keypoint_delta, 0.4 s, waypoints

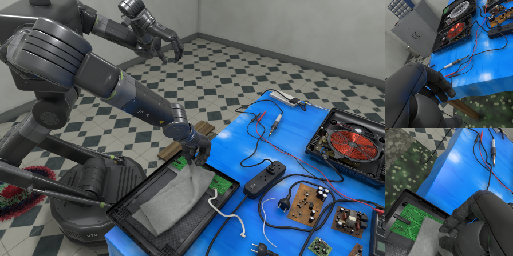R -4 597 571, -8 99 -12, 67 14 73, 0, tips 13 36 125, 21 52 126, 3 52 126, -13 47 122, -28 49 110. L -84 387 887, 16 99 -5, -96 17 24, 28, tips 15 -25 124, 21 -68 125, 4 -68 125, -12 -69 122, -28 -71 109. Camera 667, 0 63 78, 100 0 0

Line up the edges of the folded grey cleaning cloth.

R487529514512502506506499499t503521492i500490496m501493497r500501500l501500500 L500500500t500500500m500499500r500500500l500500501
